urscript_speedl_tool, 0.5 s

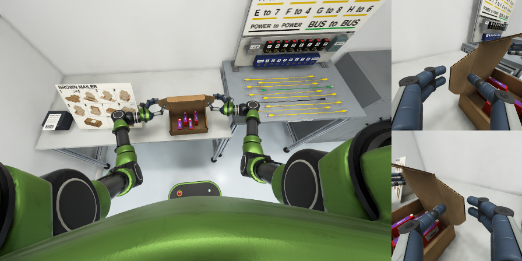R 102 732 545, -72 21 67, 68 0 73, 40, tips 0 -29 146, 12 28 147, -12 28 147. L -215 732 517, 59 21 78, 80 0 -60, 40, tips 0 29 145, 12 -28 146, -12 -28 147. Base. Camera 1678, 0 91 42, 100 0 0

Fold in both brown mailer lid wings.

speedl(in_tool([0.000, 0.000, 0.000, 0.00, 0.00, 0.00]), a=5) # right
rq_move(213) # right
set_thumb([0.000, 0.015, 0.000]) # right
set_index([0.000, -0.015, 0.000]) # right
set_middle([0.000, -0.015, 0.000]) # right
speedl(in_tool([0.000, 0.000, 0.000, 0.00, 0.00, 0.00]), a=5) # left
rq_move(211) # left
set_thumb([0.000, -0.016, 0.000]) # left
set_index([0.000, 0.013, 0.000]) # left
set_middle([0.000, 0.015, 0.000]) # left
set_base([0.000, 0.000, 0.000])
